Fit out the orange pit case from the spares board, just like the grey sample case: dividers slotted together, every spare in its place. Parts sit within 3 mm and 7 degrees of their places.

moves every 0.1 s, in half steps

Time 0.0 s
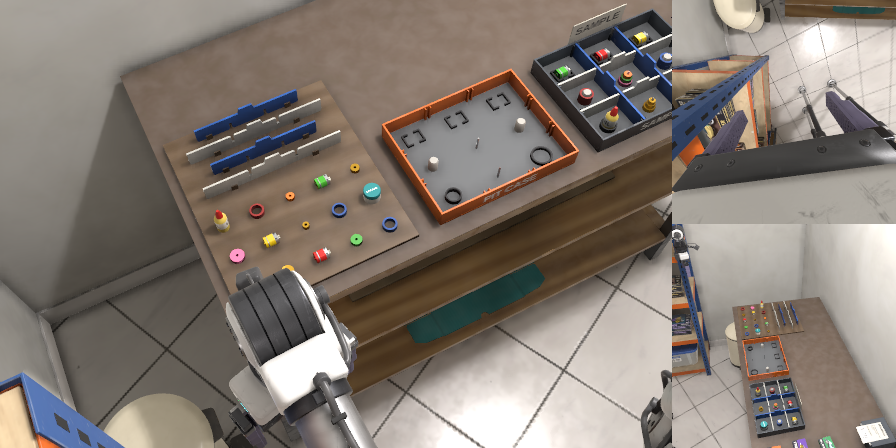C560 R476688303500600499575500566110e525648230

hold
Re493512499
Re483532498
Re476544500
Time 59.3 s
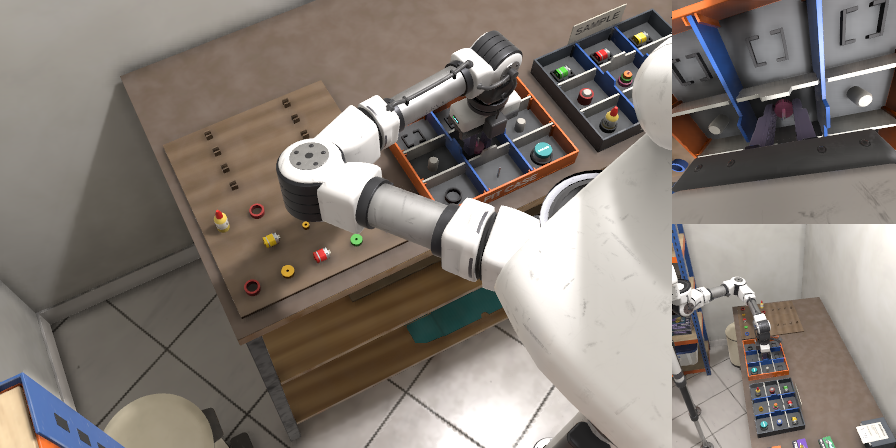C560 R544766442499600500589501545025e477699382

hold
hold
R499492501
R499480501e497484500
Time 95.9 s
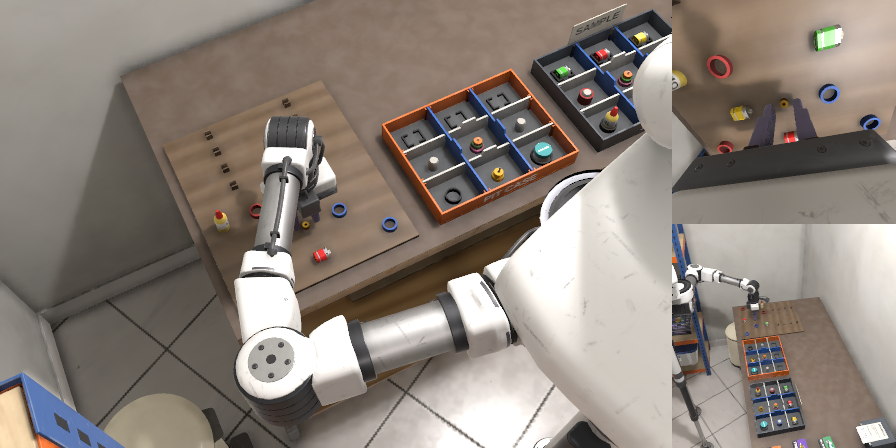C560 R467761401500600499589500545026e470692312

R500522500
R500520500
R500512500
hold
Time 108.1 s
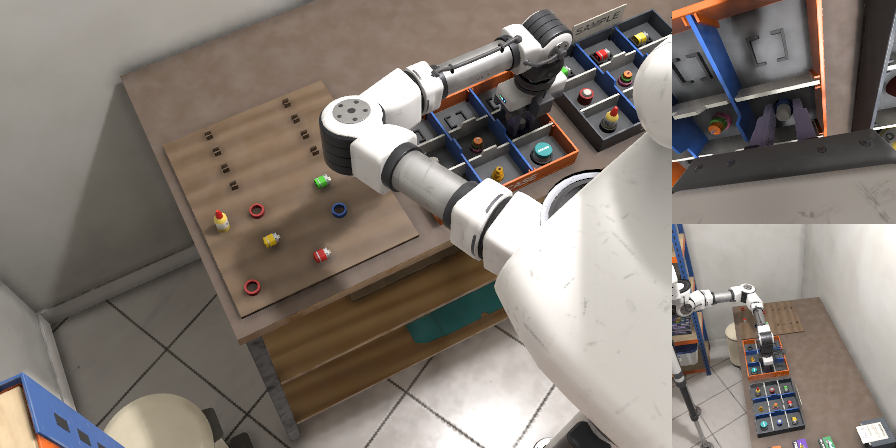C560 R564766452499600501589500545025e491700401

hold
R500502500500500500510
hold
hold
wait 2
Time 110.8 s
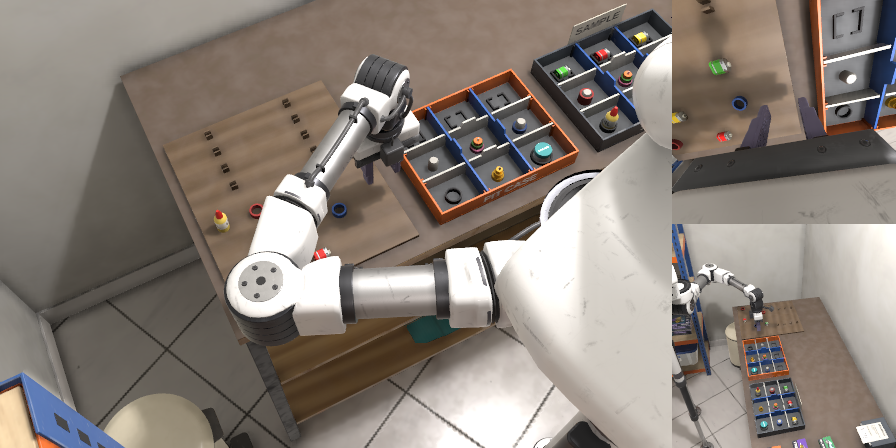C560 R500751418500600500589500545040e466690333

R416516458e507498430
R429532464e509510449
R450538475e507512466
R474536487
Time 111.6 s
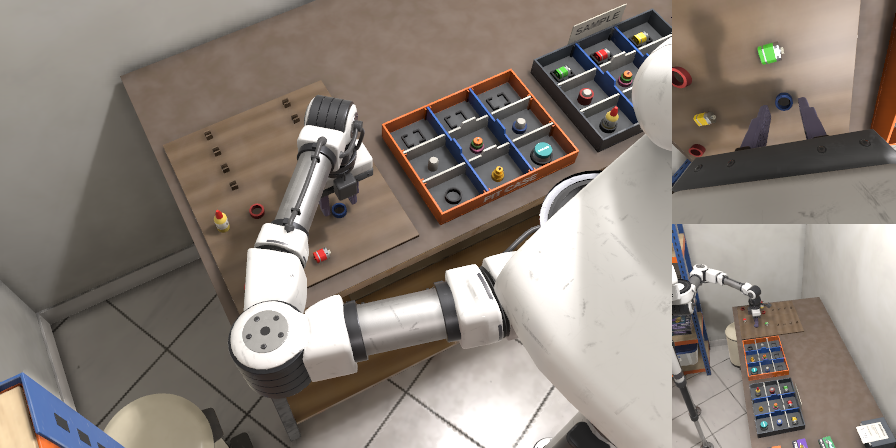C560 R481760408499600500589501545040e468692321

hold
R500510503
R500520503
R500524500
R500522500
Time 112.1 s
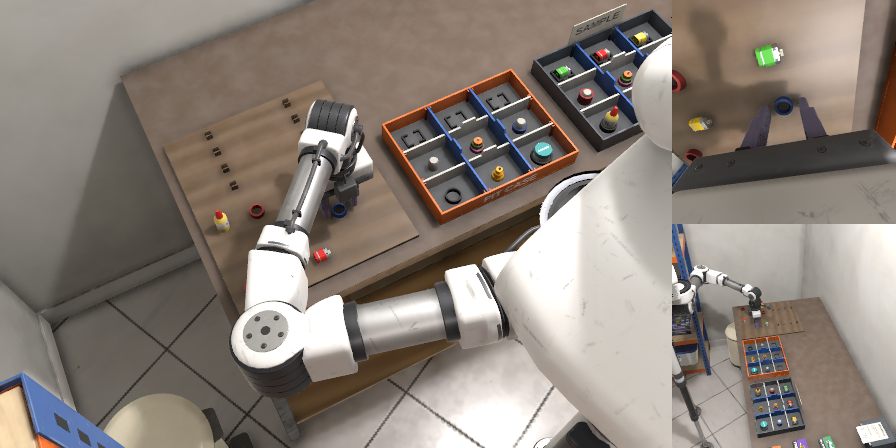C560 R482763409499600500589501545040e468694321

R500514500
R500506500
hold
R500500500500500500460
R500500500
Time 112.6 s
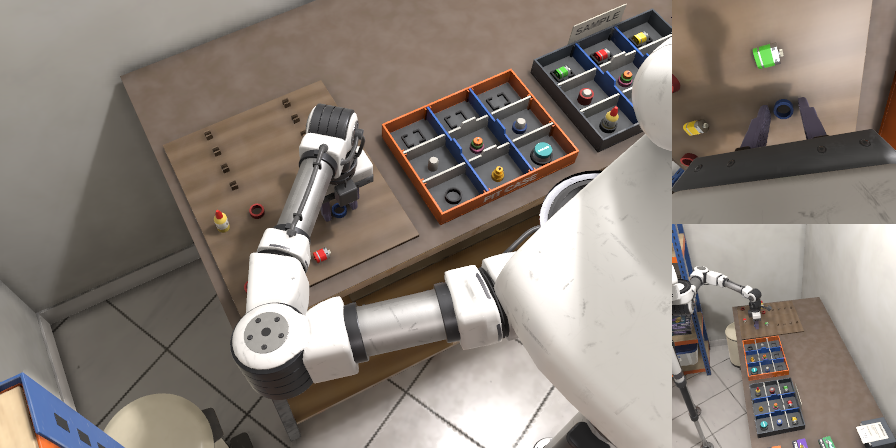C560 R482765409499600500589501545040e468695321

hold
hold
hold
hold
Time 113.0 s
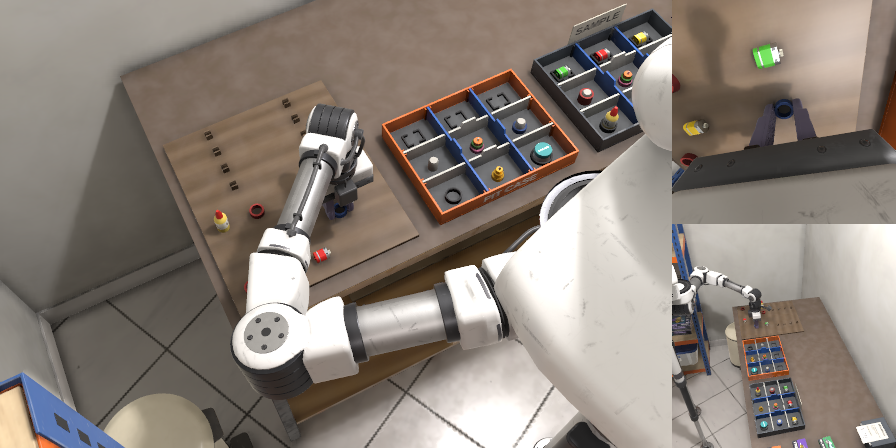C560 R482765409499600500589501545025e468695321

hold
hold
R500486500
R504470501
R514452508
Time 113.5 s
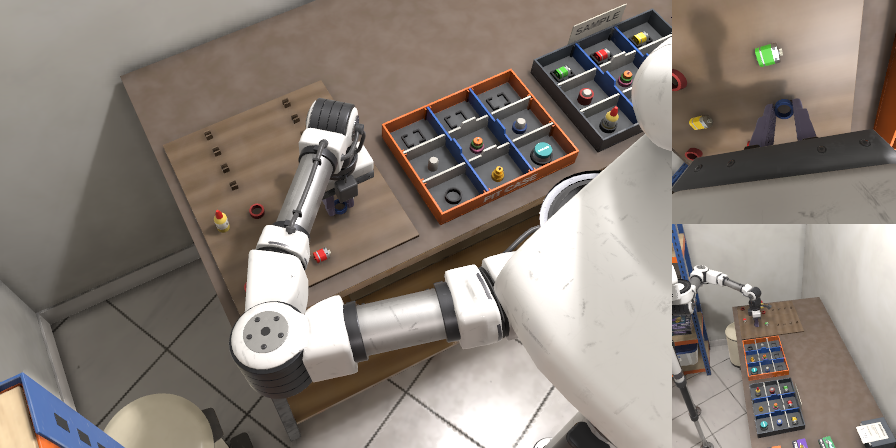C560 R482761409499600500589501545025e468694321

R532442516e494470524
R553446528e492474544
R574462538e489482558
R589482545e492496577
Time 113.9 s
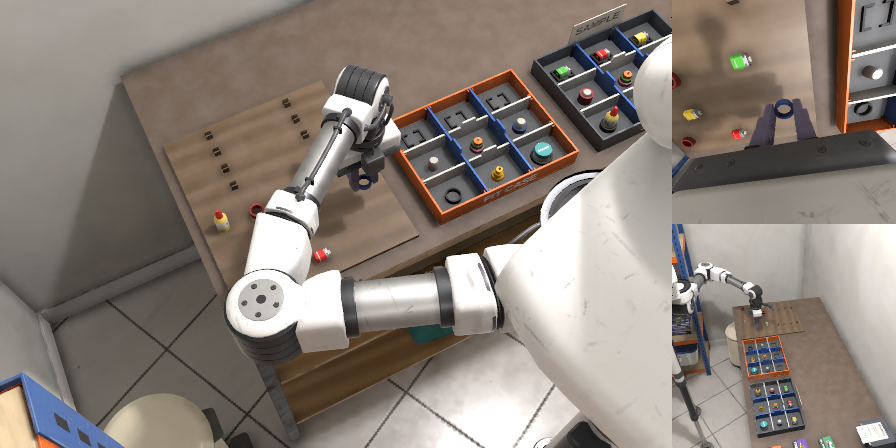C560 R492752414499600500589501545025e466689329

R594492549e495500588
R598498550
R601500550
R600500551
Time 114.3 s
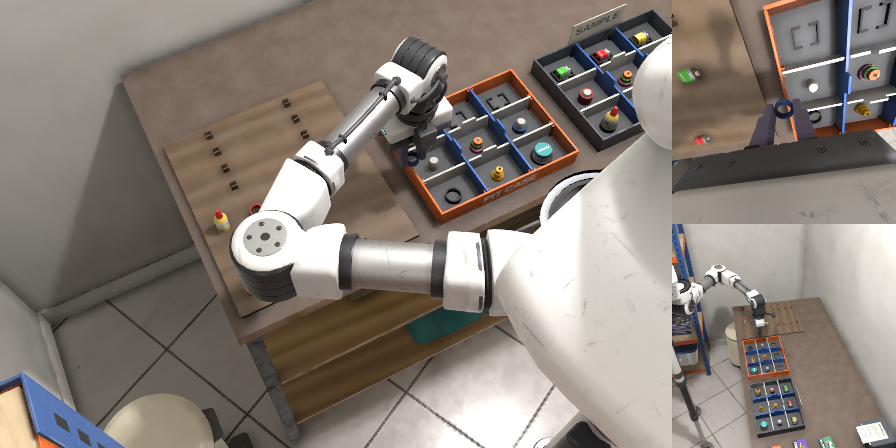C560 R515751427499600500589501545025e466690349

R598500550e520504605
R598500550e528500608
R600500551e534506605
R600500551e542508605
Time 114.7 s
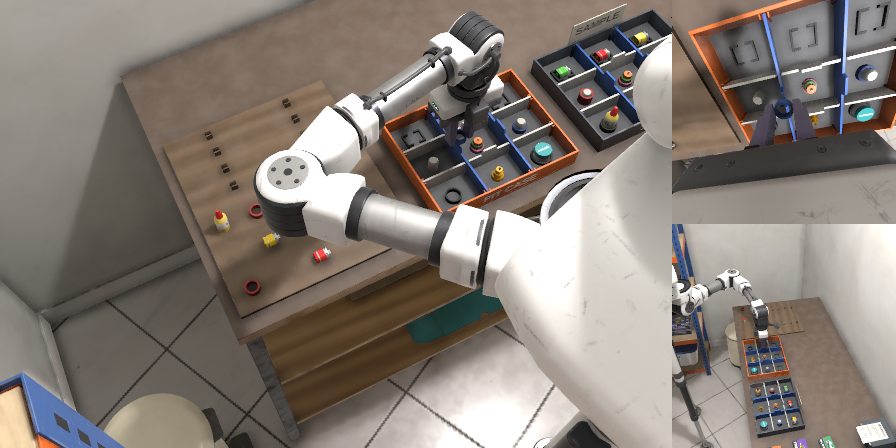C560 R536751438499600500589501545025e472691372

R600500551e549502603
R598502550e555502597
R594504549e561508590
R584514542e555510573
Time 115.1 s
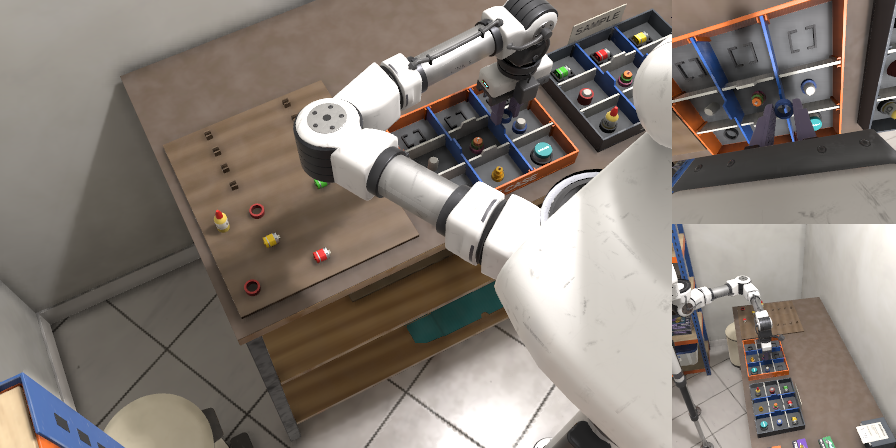C560 R554751447499600500589501545025e483692394

R569526534e552516559
R540532521e532520533
R516530509e510514510
R501520501
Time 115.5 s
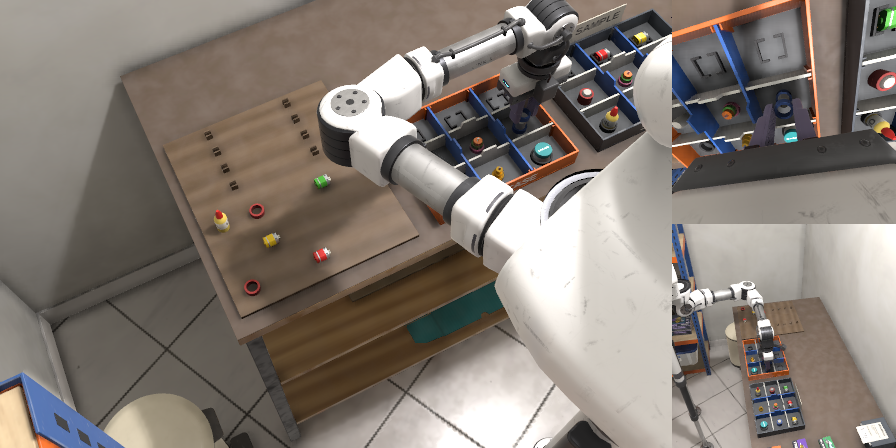C560 R564758452499600500589501545025e491695402

hold
hold
hold
R500506500
R500512500
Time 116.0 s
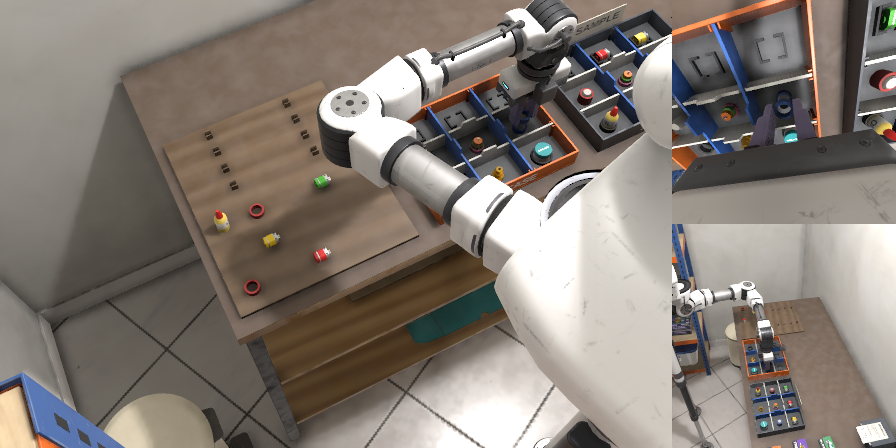C560 R564758452499600500589501545025e490696402

R500516500
R500516500
R500518500
R500520500
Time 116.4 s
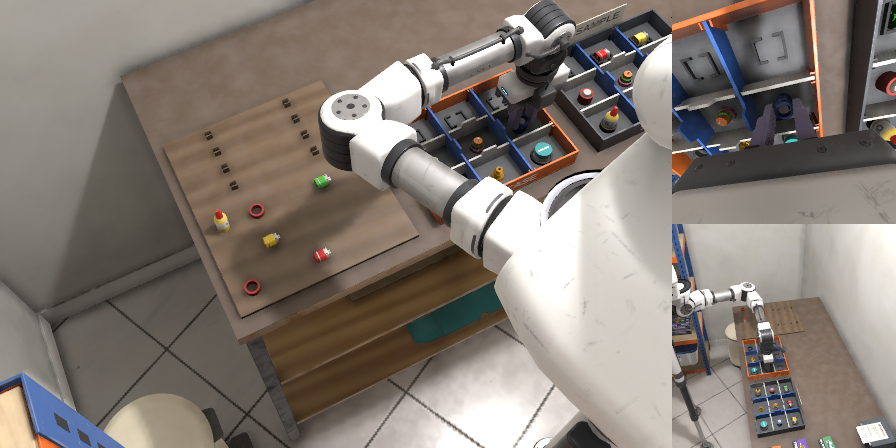C560 R564762452499600500589501545025e491698401

hold
R500504500
hold
hold
hold
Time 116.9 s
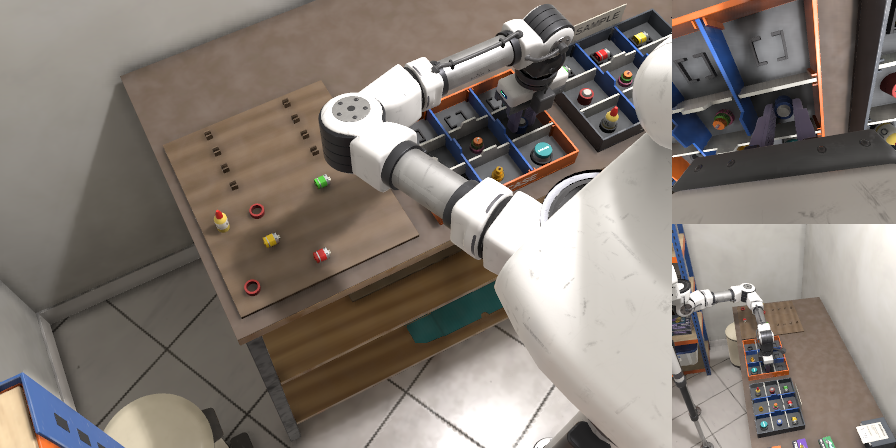C560 R564763452499600500589501545025e491699401

R500500500499500499510
hold
hold
hold
